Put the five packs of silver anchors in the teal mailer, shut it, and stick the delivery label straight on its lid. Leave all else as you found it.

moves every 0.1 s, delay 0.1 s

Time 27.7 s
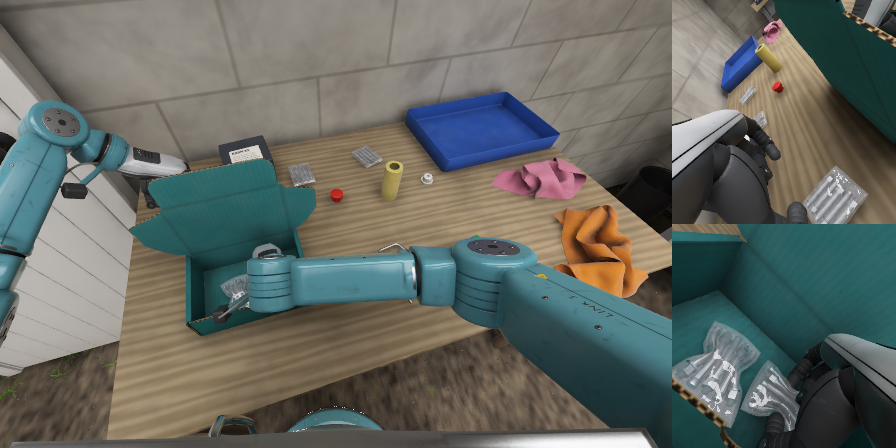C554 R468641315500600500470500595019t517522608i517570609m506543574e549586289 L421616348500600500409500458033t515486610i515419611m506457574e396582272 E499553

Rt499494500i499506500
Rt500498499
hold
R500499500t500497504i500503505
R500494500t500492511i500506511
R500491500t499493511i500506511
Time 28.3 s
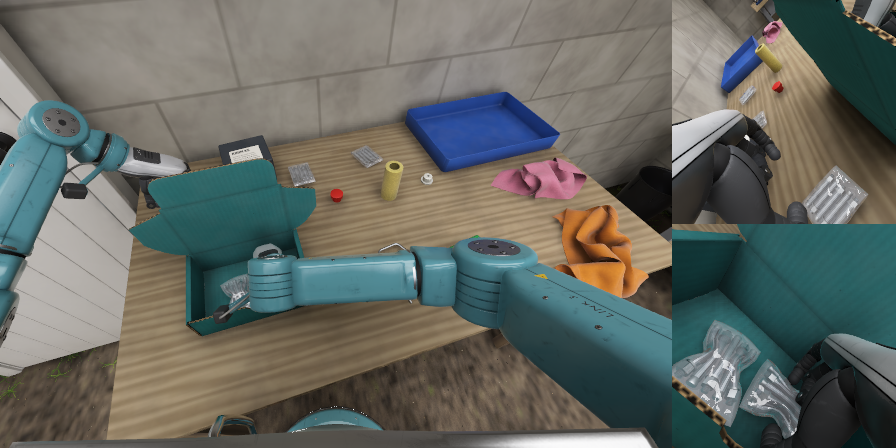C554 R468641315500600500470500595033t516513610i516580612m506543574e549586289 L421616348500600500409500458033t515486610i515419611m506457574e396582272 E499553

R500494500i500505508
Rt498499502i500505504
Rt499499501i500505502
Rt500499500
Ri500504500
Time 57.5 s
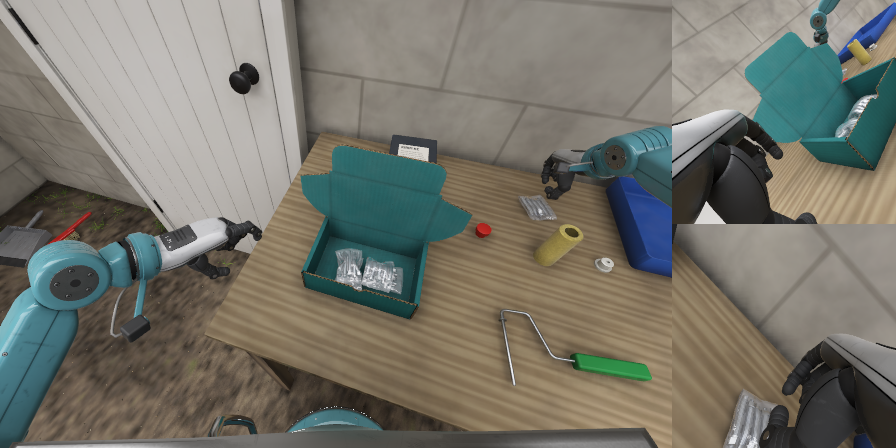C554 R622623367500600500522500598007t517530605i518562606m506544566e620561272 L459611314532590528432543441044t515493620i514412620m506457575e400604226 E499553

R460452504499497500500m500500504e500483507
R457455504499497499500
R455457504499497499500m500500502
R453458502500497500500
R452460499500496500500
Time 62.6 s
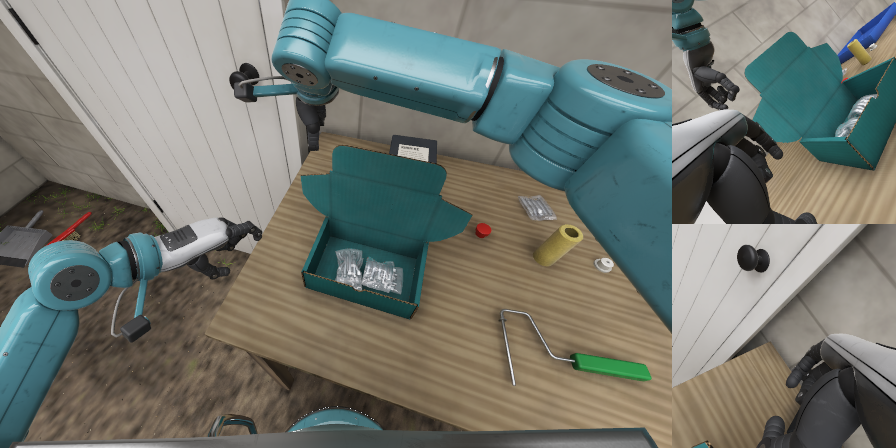C554 R493584362503600500501500600023t516520606i516573607m506543574e558542305 L459611314532590528432543441044t515493620i514412620m506457575e400604226 E499553

R554493521500503498500t500497500i500503500e534495499
R559496507499503499500e546496496
R561498496499503499500t499497501i499503500e553499492
R560501489e555503488
R559502485499502499500t499497502i499502502e553504484
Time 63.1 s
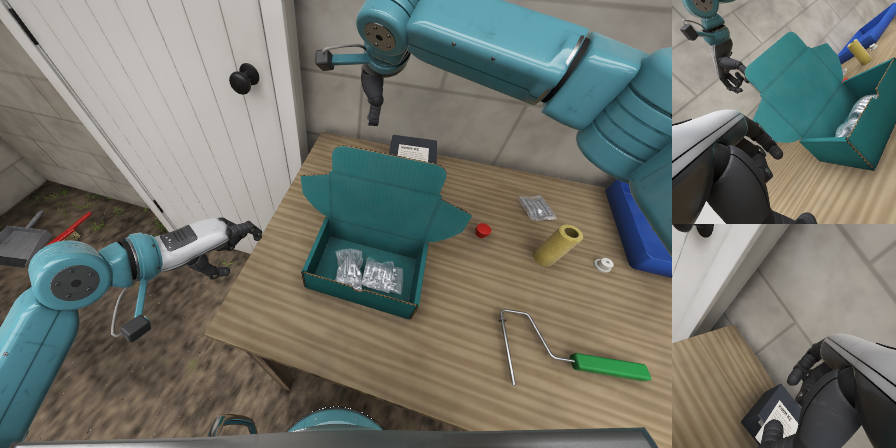C554 R521580371506600500506500600028t516517607i516577607m506543574e576540304 L459611314532590528432543441044t515493620i514412620m506457575e400604226 E499553

R558503482i499502503e553503479
R557504480t500498502e551503475
R557506480499500500500e550504470
R557506482499500501500t500499501e545504468
R559508487499502502500e540504467
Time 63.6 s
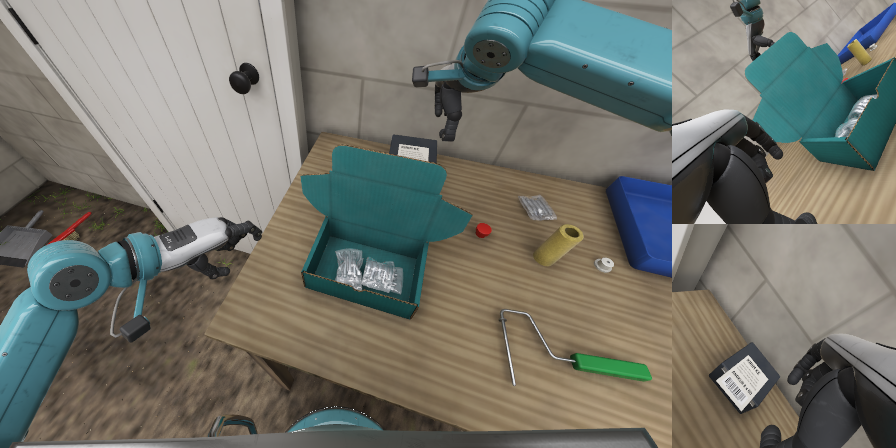C554 R551582362506600499508500600033t515514609i515580610m506543574e604542292 L459611314532590528432543441044t515493620i514412620m506457575e400604226 E499553

R559510493500504502500e534504467
R555511500500505503500
R548511504501505503500
R536510505501504502500
R523506505501503502500
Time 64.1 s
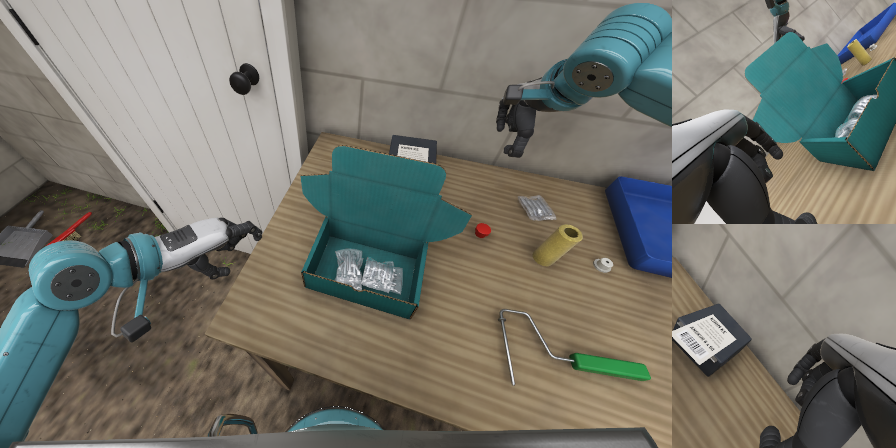C554 R582588359501600500515500599033t515513610i515580610m506543574e621545275 L459612314532590528432543441044t515493620i514412620m506457575e400604226 E499553

R511502503500502501500
R503501501
hold
hold
R505504501500506500500
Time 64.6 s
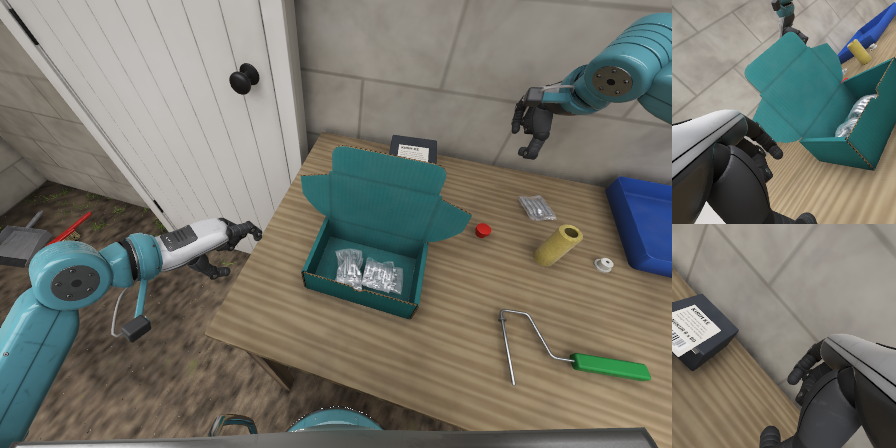C554 R586589360500600500517500599033t515513610i515580610m506543574e622545274 L459612314532590528432543441044t515493620i514412620m506457575e400604226 E499553

R512509502500512500500
R520515502500519500500
R527519502500525501500
R533521503501530501500
R535522503501532500500e494504508
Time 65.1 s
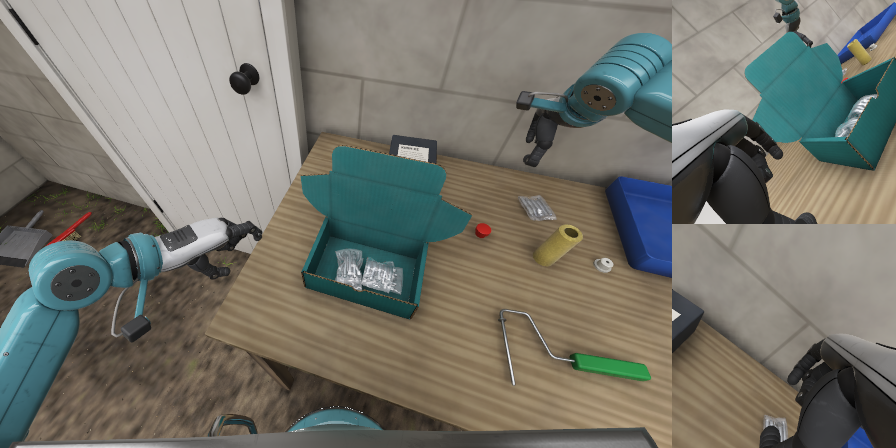C554 R598597362499600500551501586033t515513610i515580610m506543574e621548275 L459611314532590528432543441044t515493620i514412620m506457575e400604226 E499553

R535523504500532499500
R535523504500532499500
R536522503500532499500
R536519503500531499500
R534517502500529499500
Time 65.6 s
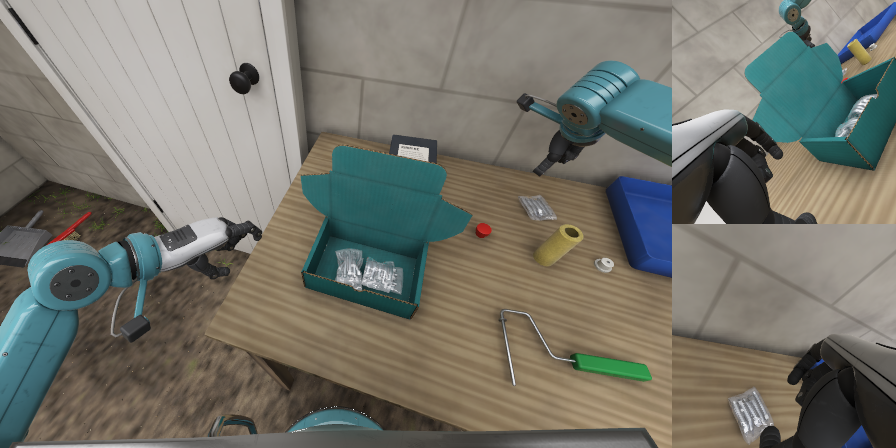C554 R616608363500600500590500543033t515513610i515580610m506543574e614552282 L459611314532590528432543441044t515493620i514412620m506457575e400604226 E499553

R530517502499526500500
R518517501500516500500
R507516500500506499500
R501510500
R500504500
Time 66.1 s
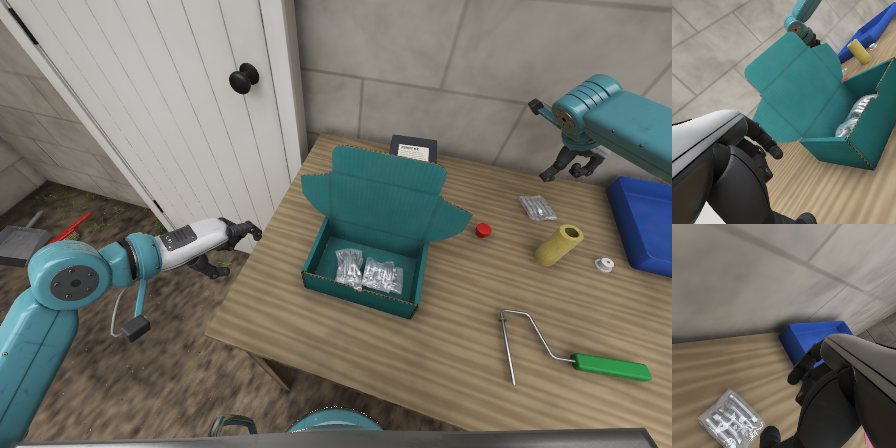C554 R625616364500600500598500519033t515513610i515580610m506543574e608556287 L459611314532590528432543441044t515493620i514412620m506457575e400604226 E499553

hold
hold
hold
R500508501
R500518501
R499532501
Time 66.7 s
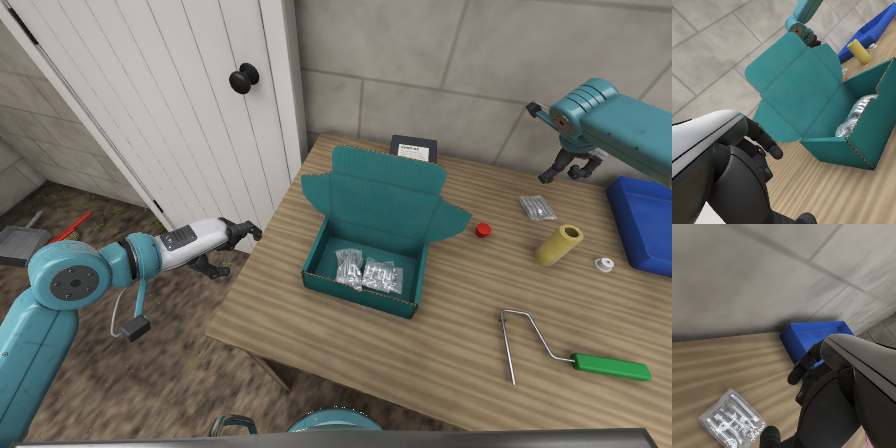C554 R625617364500600500598500520033t515513610i515580610m506543574e608556287 L459611314532590528432543441044t515493620i514412620m506457575e400604226 E499553

R500541502
R500544502
R500540501
R500531501
R500521500t501503497i501498497
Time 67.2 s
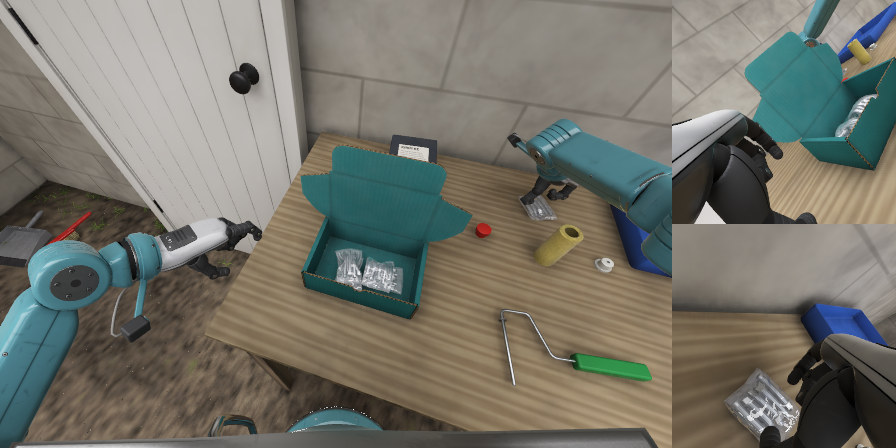C554 R625638364500600499598500520033t515513610i515580610m506543574e597567290 L459611314532590528432543441044t515493620i514412620m506457575e400604226 E499553

R500512500t501508497i501492497
R499507500t502512497i502489498
Rt501511499i501489500
Rt500501500i500499500
Rt500501499i501498499m500500498
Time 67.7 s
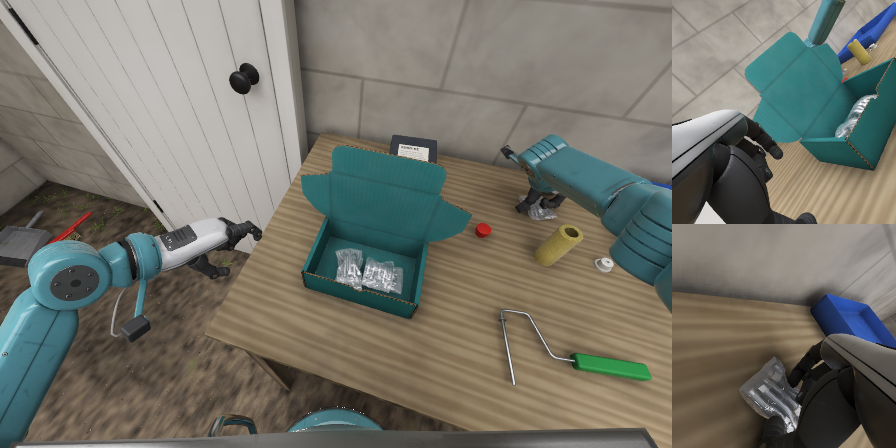C554 R625642365500600500598500520019t517523607i517571608m506543574e595568291 L459611314532590528432543441044t515493620i514412620m506457575e400604226 E499553

R500501500t500504498i501496498m500500497
R500496500m500500497
R500490500t500505499i500494499m500500497e510491498
R500484500m500500497
R500480500t501504499i501495499m500500497
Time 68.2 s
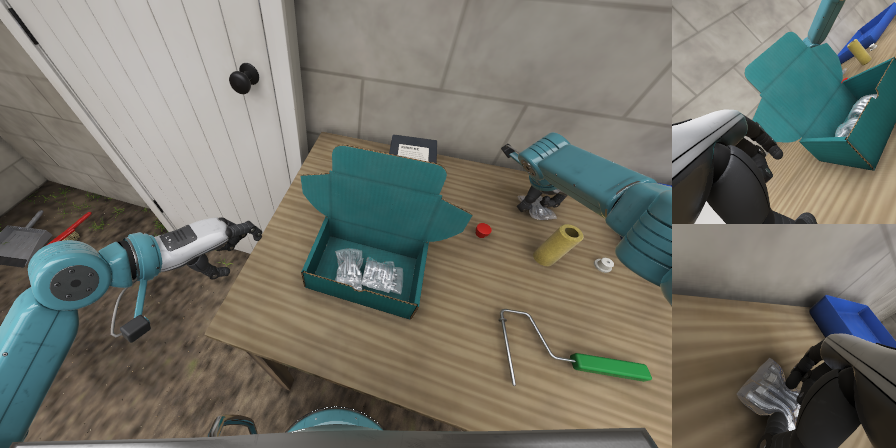C554 R625640365500600500598500520016t517525606i517569607m506544570e598566290 L459611314532590528432543441044t515493620i514412620m506457575e400604226 E499553

R500476500t501504499m500500497
R500474500t501504499i501496499m500500497
R500477500t500504499i500496499m500500497
R500483500t500504499i500495499m500500497
R500491500t500504499
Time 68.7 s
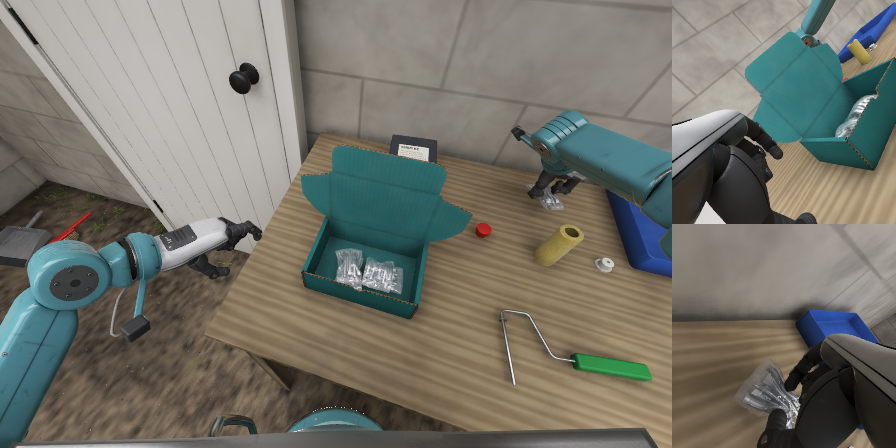C554 R625628365500600500598500520012t517528606i517566607m506544565e604561288 L459611314532590528432543441044t515493620i514412620m506457575e400604226 E499553

Ri501496499m500501498
hold
Rt500502500i500498500
Rm500500501
Rt501501500i500499500m500500503
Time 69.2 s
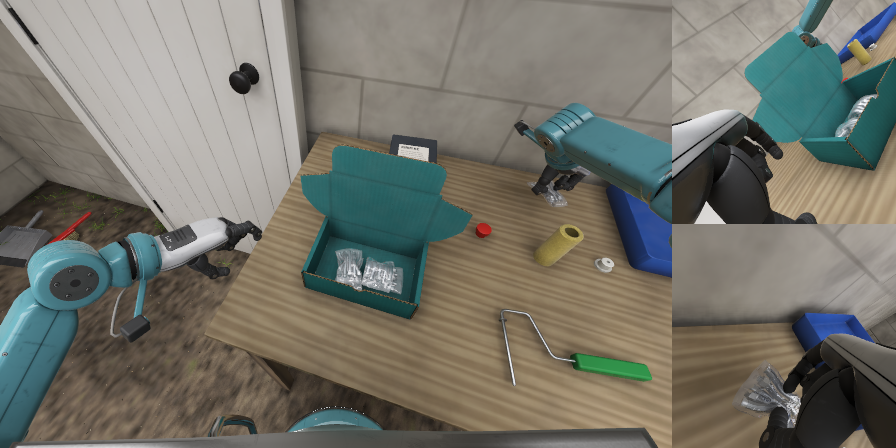C554 R625627365500600500598500520010t517529606i518564607m506545563e604560288 L459611314532590528432543441044t515493620i514412620m506457575e400604226 E499553

Rm500499504
Rm500499504
Rm500499504
Ri500499500m500500503
Rt500501500m500500503
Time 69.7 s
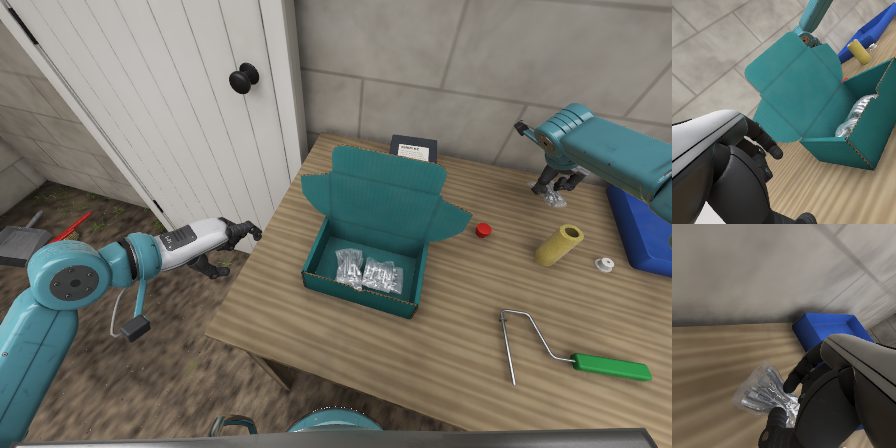C554 R625627365500600500598500520010t518529606i518565608m506543568e604560288 L459611314532590528432543441044t515493620i514412620m506457575e400604226 E499553

hold
Rm500500502
R499498500500499500500t500501499
R493493502500497501500
R485487503500493501500m500500501
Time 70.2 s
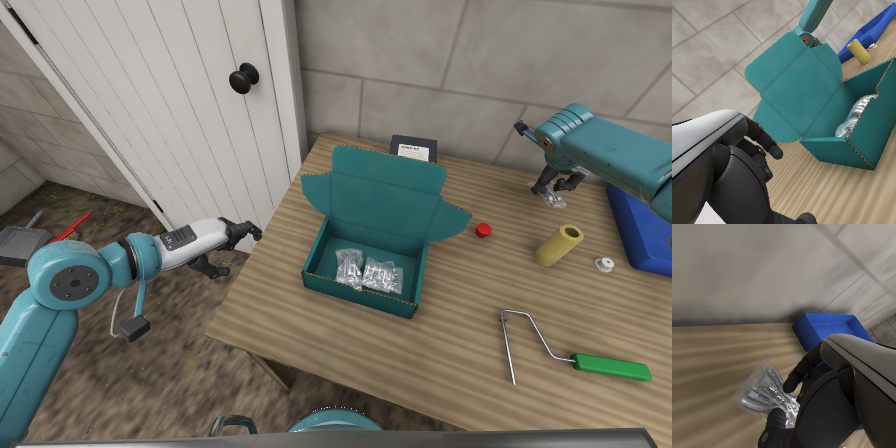C554 R624627365500600500598500521011t518528607i517566608m506543572e605560288 L459611314532590528432543441044t515493620i514412620m506457575e400604226 E499553

R474479505500488501500
R466472504500485502500
R459467500500483503500
R456468491499483503500e514485492
R457475477498486503500e517487487
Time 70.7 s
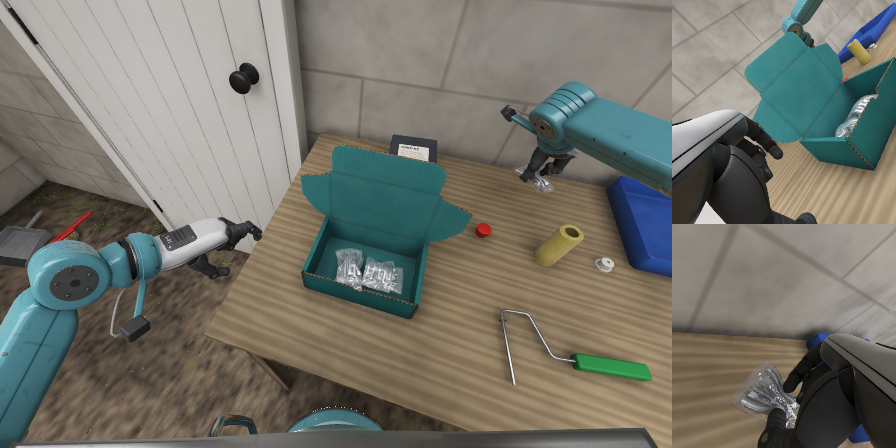C554 R608614366497600500590503544011t518528607i517566608m506543572e611554285 L459611314532590528432543441044t515493620i514412620m506457575e400604226 E499553

R461485463497489503500e519492483
R467496453496492503500e520497479
R471503449496493504500
R474509447496493504500
R475512446496493504500
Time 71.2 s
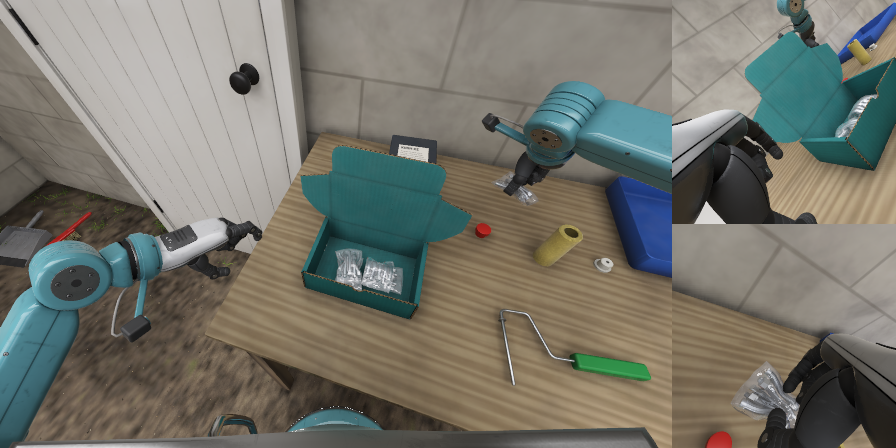C554 R589609344493600495580509559011t518528607i517566608m506543572e620553274 L459612314532590528432543441044t515493620i514412620m506457575e400604226 E499553

R474512448496492504500
R471512450496490504500
R466512452495488504500e505502492
R462511455495487504500
R458509460495486503500
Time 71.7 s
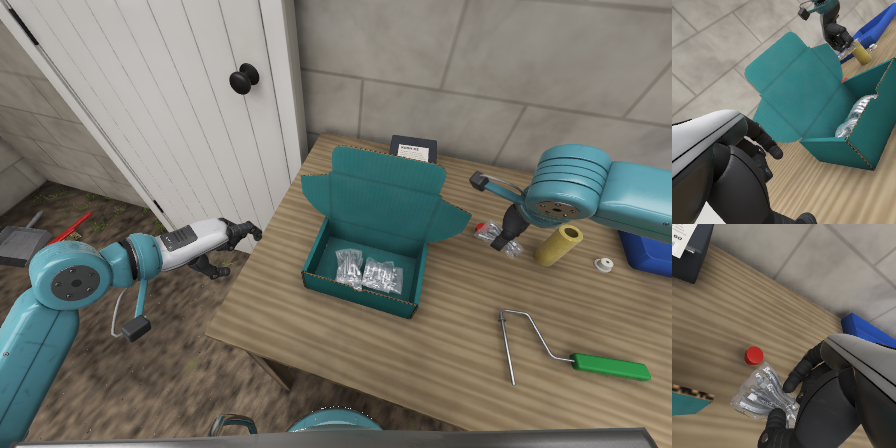C554 R573615318488598487567518572011t518528607i517566608m506543572e624555268 L459611314532590528432543441044t515493620i514412620m506457575e400604226 E499553

R453508466496485502500
R447505477498484501500
R443501491501485499500e463516538
R442498505504487498500e454514542
R443496515507489497500e449511540
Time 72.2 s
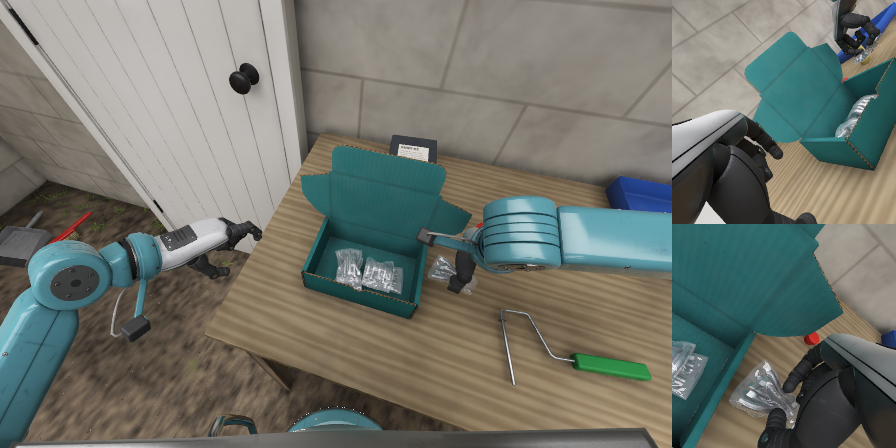C554 R547617306492598482546520587011t518528607i517566608m506543572e609563283 L459611314532590528432543441044t515493620i514412620m506457575e400604226 E499553

R445494522508491497500e447507535
R447494526509492497500e448503530
R452498525509493497500e453502522
R460503521508494498500e461502515
R476509513506496499500
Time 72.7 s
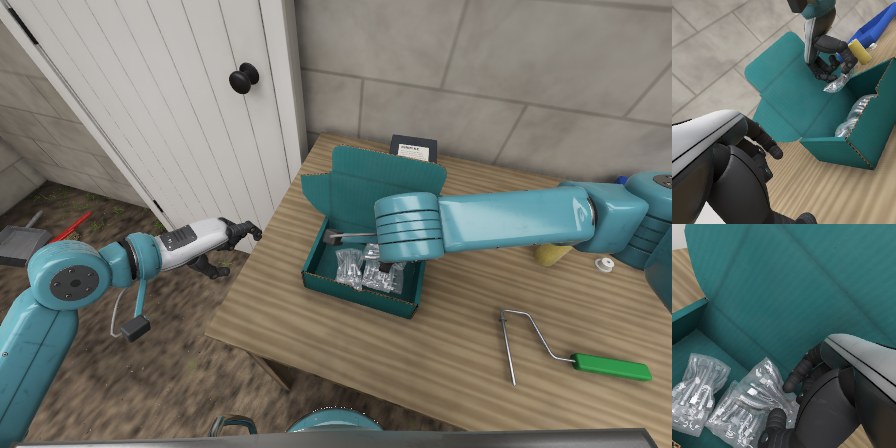C554 R520616318500600496532504594011t518528607i517566608m506543572e584565297 L459611314532590528432543441044t515493620i514412620m506457575e400604226 E499553

R491514505
R499510501
hold
R500500500
hold
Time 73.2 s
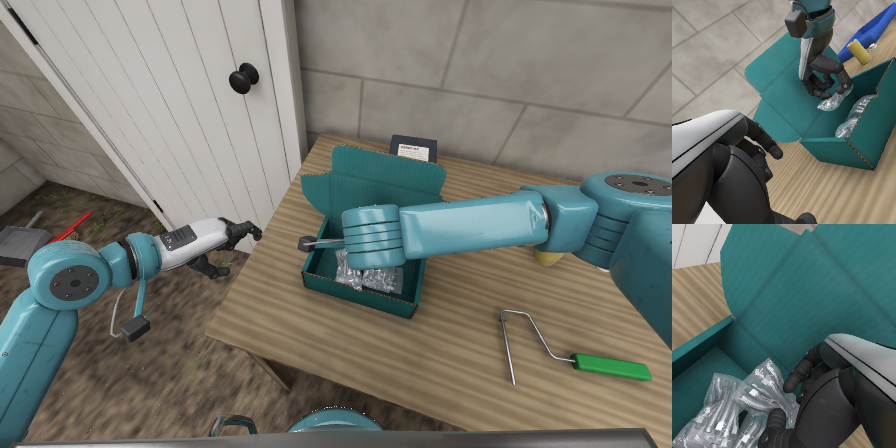C554 R516620321500600500530500595011t518528607i517566608m506543572e581567297 L459611314532590528432543441044t515493620i514412620m506457575e400604226 E499553

hold
hold
hold
hold
hold
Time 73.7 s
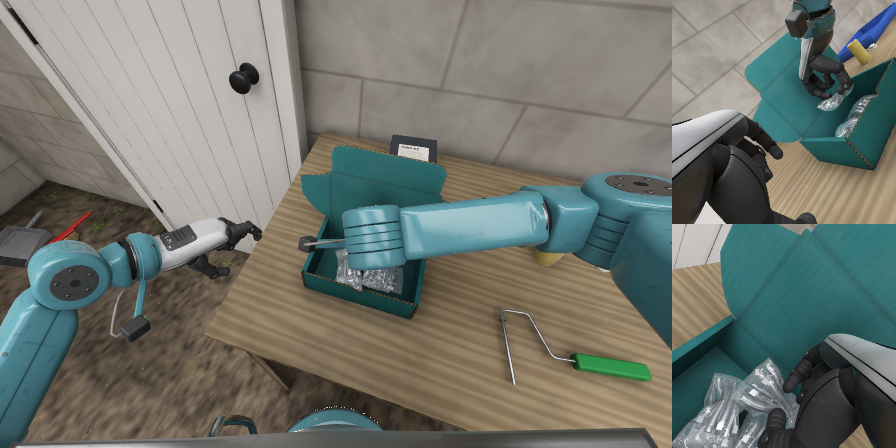C554 R516620321500600500530500595011t518528607i517566608m506543572e581567297 L459611314532590528432543441044t515493620i514412620m506457575e400604226 E499553

hold
R500507500
R500516500
R500526500
R500530500
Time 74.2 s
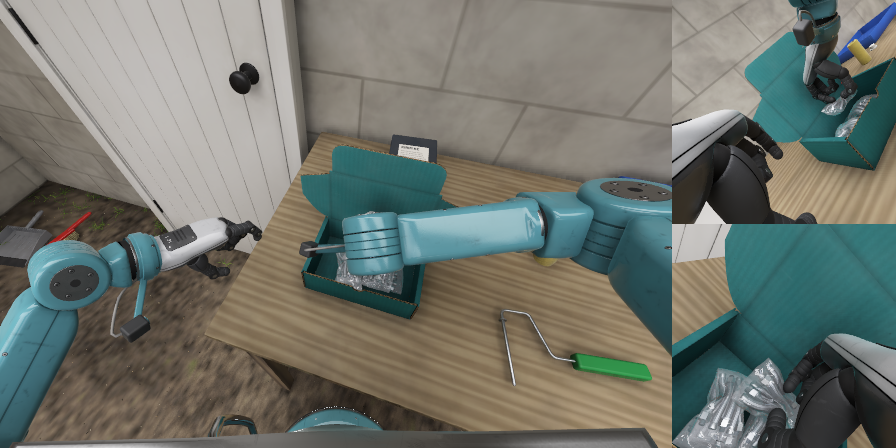C554 R516626321500600499530500595011t518528607i517566608m506543572e581570296 L459611314532590528432543441044t515493620i514412620m506457575e400604226 E499553

R500527500e498510496
R500519500m500500501e498505498
R500511500t500498501i500502500
Rt499491502i499508500m500500501
Rt498488501i498512500m500500501
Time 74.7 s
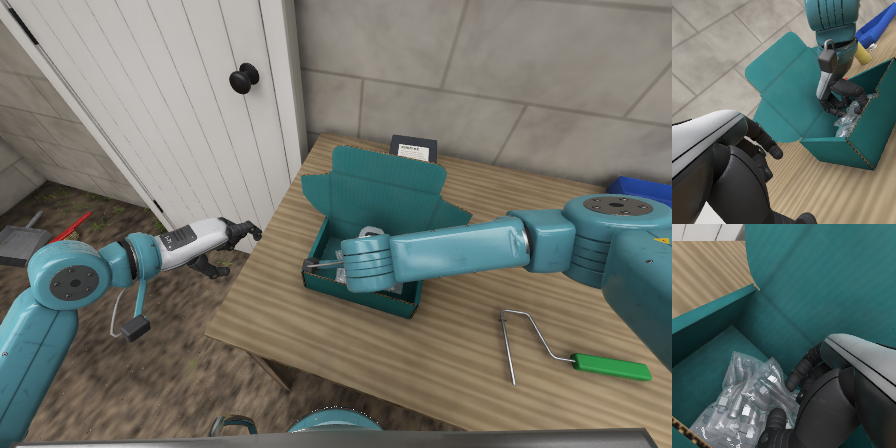C554 R516634321500600500530500595013t518527607i517568608m506543573e580573295 L459611314532590528432543441044t515493620i514412620m506457575e400604226 E499553

Rt498489500i499511500
Rt498492500i499508500
Rt499496500
Rt500499500i499500500
R500498500t500498504i499502504
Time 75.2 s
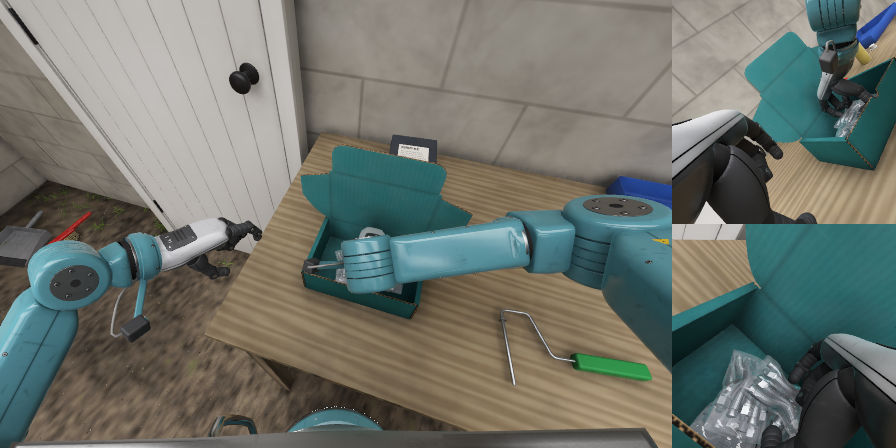C554 R516635321500600500530500595033t515513608i516580608m506543574e580573295 L459611314532590528432543441044t515493620i514412620m506457575e400604226 E499553

R500494500t500494511i500508514
R500490500t500493512i500507512
hold
R500497500
Ri500499500
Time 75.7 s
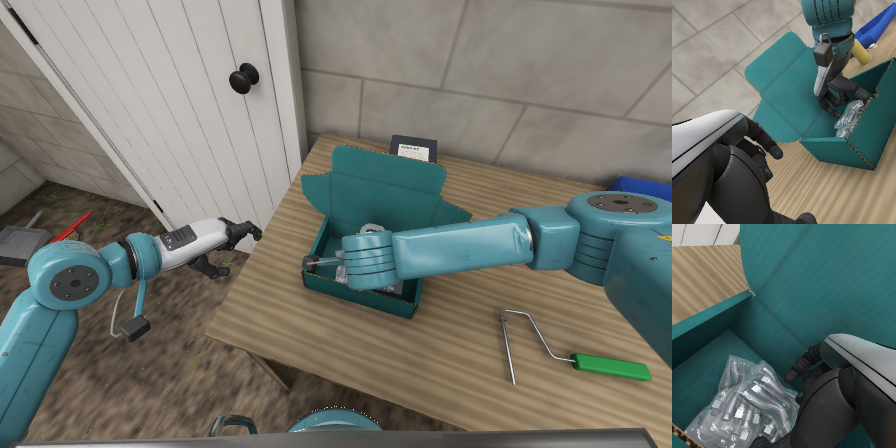C554 R516632321500600500530500595044t515506620i515588621m506543574e581572295 L459611314532590528432543441044t515493620i514412620m506457575e400604226 E499553

hold
hold
hold
R500491500
R497482500
R486472501501499500500
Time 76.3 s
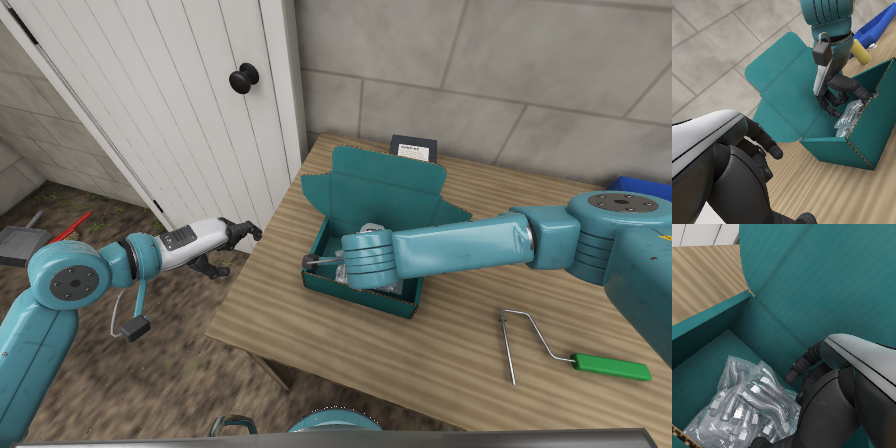C554 R516629321500600500530500595044t515506620i515587621m506543574e581571296 L459611314532590528432543441044t515493620i514412620m506457575e400604226 E499553

R473466501502498500500e476486512
R461464501502497500500e464485513
R453465502502495500500e458485512
R450467503501490499500e457483510
R451467505501484499500e463478508
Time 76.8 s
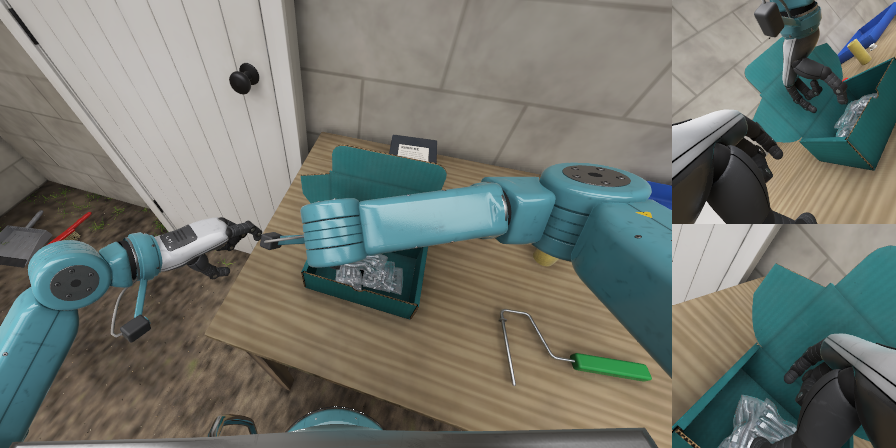C554 R498612321500600503524497597044t515506620i515587621m506543574e563563302 L459611314532590528432543441044t515493620i514412620m506457575e400604226 E499553

R461463508500477498500
R476458511499472497500
R499453513499475497500
R519450513500480499500
R530449511500486500500e540470501
